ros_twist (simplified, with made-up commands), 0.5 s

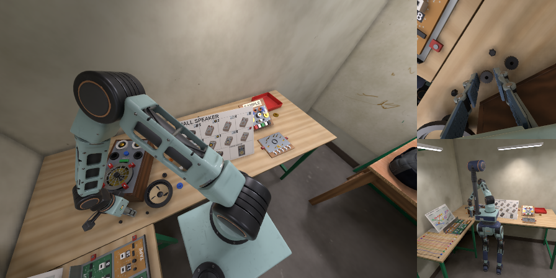R 260 393 823, 0 0 -100, 61 79 0, 33. Base. Head -24 52. Camera -12 104 1549, 56 -25 -79, -41 -91 0

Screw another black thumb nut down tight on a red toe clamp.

twist: {linear: {x: 0.000, y: 0.000, z: 0.000}, angular: {x: 0.00, y: 0.00, z: 0.00}}
gripper: {position: 0.013}
cmd_vel: {linear: {x: 0.000, y: 0.000}, angular: {z: 0.000}}
head: {pan: 0.00, tilt: 0.00}
